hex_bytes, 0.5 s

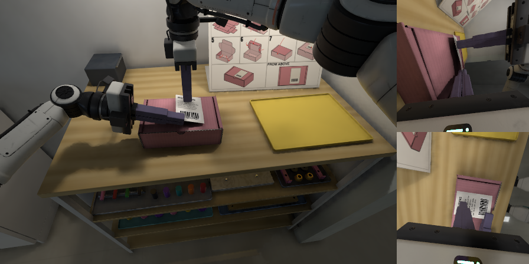R -31 332 434, 0 100 0, 8 0 -100, 0. L -49 337 348, 97 23 0, 23 -97 1, 0. Head -8 48. Camera 423, 0 74 67, 100 0 0

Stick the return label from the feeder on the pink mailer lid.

7F48058A7800800800FF3800800800800800800FFF800800
